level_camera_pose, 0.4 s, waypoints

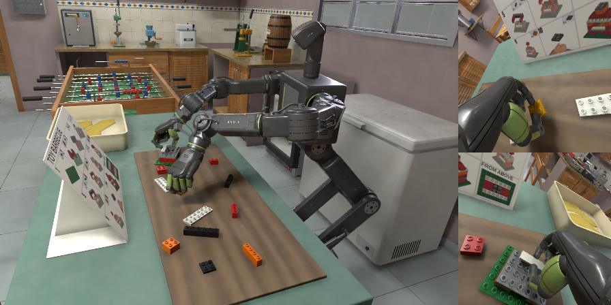R -238 533 1166, -4 99 -9, -100 -4 6, 4, tips 18 33 106, 18 59 108, 6 45 63, -10 42 56, -22 41 51. L -130 533 857, 0 100 1, 56 -1 83, 8, tips 17 -31 107, 18 -62 107, 6 -45 63, -10 -43 56, -22 -42 51. Base. Camera 581, 2 42 91, 100 -4 0
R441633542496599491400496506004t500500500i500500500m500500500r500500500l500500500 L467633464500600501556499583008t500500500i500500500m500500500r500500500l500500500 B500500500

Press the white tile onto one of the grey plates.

R440635542496599490400496505000t500504498i501493497l501499501 L467633464500600501557499582000t501496497i501505497 B500499500
